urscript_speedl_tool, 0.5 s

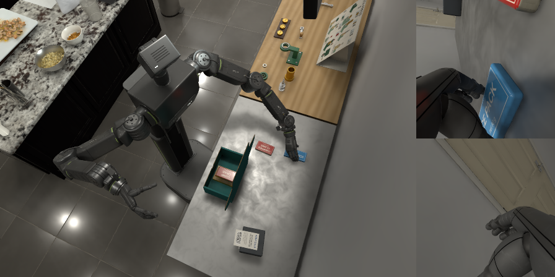R -260 925 224, 98 20 9, 6 15 -99, 81, tips 13 -10 103, 18 89 104, 3 90 105, -11 90 102, -24 88 86. L 365 1533 624, 58 77 -26, 36 4 93, 80, tips 13 8 104, 18 -83 106, 3 -86 105, -11 -87 102, -24 -86 87. Base. Camera 1549, -8 90 43, 100 9 0

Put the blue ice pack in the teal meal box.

speedl(in_tool([0.000, 0.000, -0.001, 0.00, 0.00, 0.00]), a=5) # right
rq_move(0) # right
set_thumb([0.000, 0.000, 0.000]) # right
set_index([0.000, 0.000, 0.000]) # right
set_middle([0.000, 0.000, 0.000]) # right
set_ring([0.000, 0.000, 0.000]) # right
set_little([0.000, 0.000, 0.000]) # right
speedl(in_tool([0.000, -0.001, -0.001, 0.00, 0.00, 0.00]), a=5) # left
rq_move(6) # left
set_thumb([0.000, -0.009, 0.001]) # left
set_index([-0.002, 0.002, -0.001]) # left
set_middle([0.000, 0.004, 0.000]) # left
set_ring([0.000, 0.004, 0.000]) # left
set_little([0.000, 0.000, 0.000]) # left
set_base([0.000, 0.000, 0.000])
